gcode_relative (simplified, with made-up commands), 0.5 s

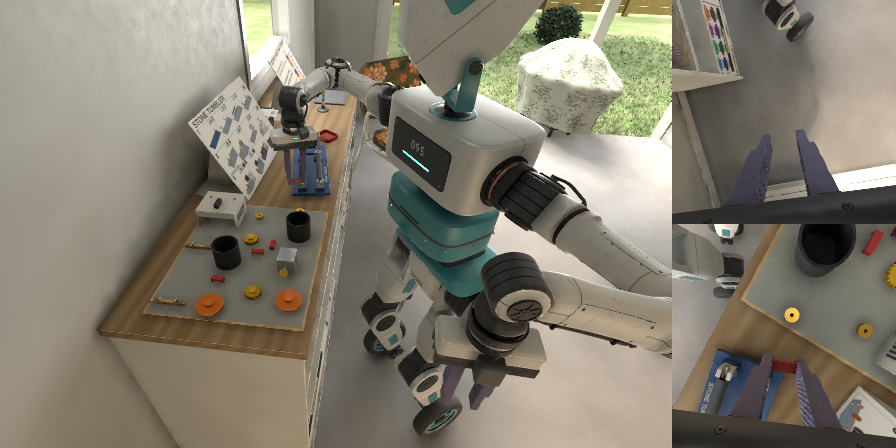R 309 -358 100, 0 0 -100, 99 -17 0, 31. L 339 430 177, 0 0 -100, -82 57 0, 32. Base. Camera 643 587 750, -35 -68 -64, -90 44 2

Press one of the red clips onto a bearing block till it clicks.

T1 G91 G1 X-35.1 Y-46.7 Z-21.0 A0.0 B-0.2 C-11.4 S0.4
